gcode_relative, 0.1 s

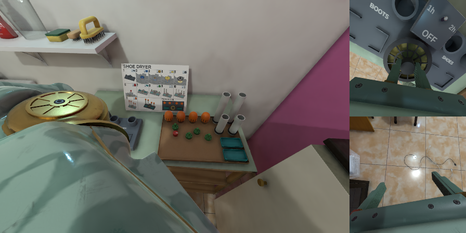R -203 -389 499, -41 -35 -84, -84 49 21, 110. L 16 612 894, -1 -1 -100, 91 -40 0, 31. Base. Head 50 49. Camera 109 59 1390, 43 50 -75, 76 -65 0

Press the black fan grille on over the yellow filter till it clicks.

T2 G91 G1 X0.0 Y1.1 Z-2.3 A0.0 B0.0 C0.0 S20.7
